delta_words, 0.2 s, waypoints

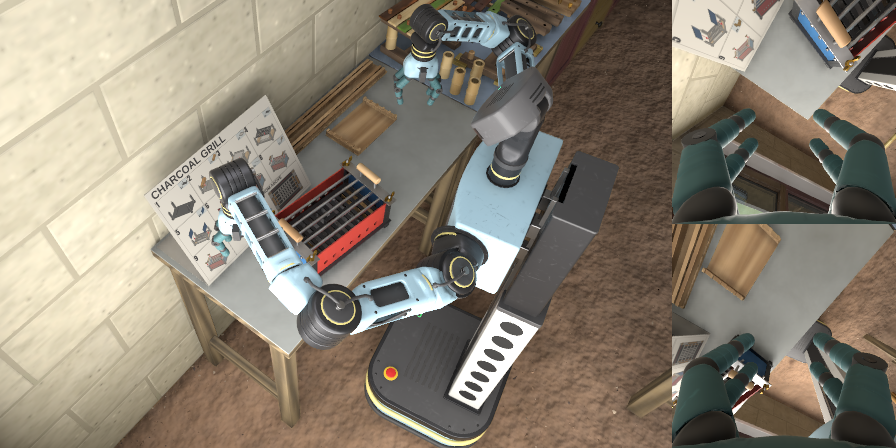R 237 1076 1137, 0 100 0, 100 0 -1, 61, tips 18 -38 131, 19 39 131, -19 38 131, -19 -39 131. L -164 1076 672, 0 100 0, 100 0 -3, 60, tips 19 38 131, 19 -38 131, -19 -38 131, -19 38 131. Base. Camera 2157, 2 83 56, 100 -3 0

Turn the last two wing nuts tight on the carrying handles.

R right 1 away 1 tipaway 0 close 1t500499500i500500500m500500500r500500501 L right 0 tipaway 0 open 1i500500500m500500500r500500500 B500500500
